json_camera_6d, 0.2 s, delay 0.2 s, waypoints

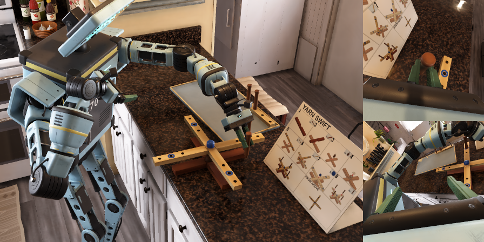R -205 -123 1553, 51 -10 85, 65 69 -30, 110. L 249 85 1662, 39 92 -10, -85 32 -43, 17. Base. Camera 1209, 1 -82 -58
{"right": {"position": [-0.205, -0.123, 1.553], "rotation": [0.561, -0.712, -0.422, 0.652, 0.694, -0.305], "gripper": 0.110}, "left": {"position": [0.249, 0.085, 1.662], "rotation": [0.360, -0.247, -0.900, -0.848, 0.316, -0.426], "gripper": 0.017}, "base": [0.000, 0.000, 0.000]}

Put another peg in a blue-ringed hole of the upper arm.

{"right": {"position": [-0.206, -0.124, 1.552], "rotation": [0.562, -0.711, -0.422, 0.649, 0.696, -0.306], "gripper": 0.110}, "left": {"position": [0.219, 0.105, 1.639], "rotation": [0.361, -0.246, -0.899, -0.847, 0.316, -0.427], "gripper": 0.000}, "base": [0.000, 0.000, 0.000]}
